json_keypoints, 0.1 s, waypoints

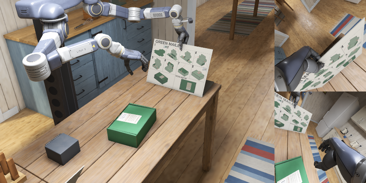R 468 -169 344, 17 12 -98, 80 57 21, 47, tips 15 16 124, 21 77 125, 4 78 126, -13 78 121, -28 80 109. L 593 368 257, -13 -35 -93, -45 -81 37, 0, tips 16 -41 124, 21 -54 126, 4 -52 124, -12 -49 122, -27 -50 109. Base. Camera 876 -1358 959, -29 81 -50, 95 30 -6
{"right": {"points": [447.0, -182.8, 461.3, 441.2, -187.6, 337.1, 494.2, -149.9, 350.9], "thumb": [14.8, 15.9, 124.4], "index": [21.1, 77.3, 125.4], "middle": [4.1, 77.5, 125.5], "ring": [-12.6, 78.0, 121.4], "little": [-27.9, 80.3, 109.3]}, "left": {"points": [608.3, 410.9, 368.5, 588.7, 360.4, 261.0, 597.8, 376.6, 253.6], "thumb": [16.1, -41.3, 123.9], "index": [21.2, -53.7, 126.2], "middle": [4.5, -52.0, 124.1], "ring": [-12.1, -49.1, 121.5], "little": [-27.1, -50.0, 109.5]}, "base": [0.0, 0.0, 0.000]}

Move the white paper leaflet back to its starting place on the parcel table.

{"right": {"points": [447.4, -183.6, 461.2, 441.2, -188.2, 337.0, 494.3, -150.5, 350.7], "thumb": [14.7, 16.0, 124.4], "index": [21.0, 77.3, 125.3], "middle": [4.1, 77.1, 125.5], "ring": [-12.6, 77.1, 121.4], "little": [-27.9, 80.5, 109.3]}, "left": {"points": [599.0, 381.7, 405.1, 579.3, 331.7, 297.3, 588.4, 348.0, 289.9], "thumb": [19.8, -76.7, 103.9], "index": [18.9, -29.9, 114.3], "middle": [4.5, -46.8, 121.1], "ring": [-11.1, -43.2, 118.8], "little": [-27.1, -49.8, 109.4]}, "base": [-0.1, -0.2, 0.000]}
